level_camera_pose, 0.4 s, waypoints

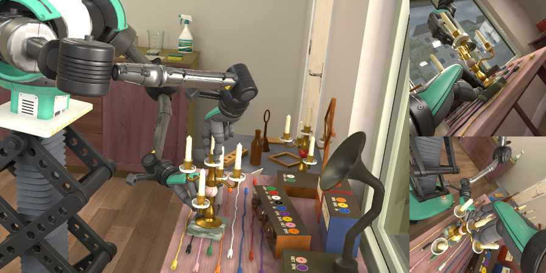R 46 429 1138, -1 100 -1, -28 1 96, 23, tips 14 28 124, 24 65 125, 6 65 125, -10 42 56, -22 41 51. L 27 601 1179, 53 64 -55, -44 77 46, 0, tips 16 -46 122, 25 -51 126, 6 -48 125, -10 -42 60, -22 -40 55. Base. Camera 703, 2 32 95, 100 -6 0
R511607535499600499472501596023t500500500i500500500m500500500r500500500l500500500 L507650545553564445456577546000t500500500i500500500m500500500r500500500l500500500 B500500500

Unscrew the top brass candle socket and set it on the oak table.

R511607535500600500552500585025t501499501i500501500m500502500r500499506l501498507 L507651545553564445456577546000t499499499i497506498m500503498
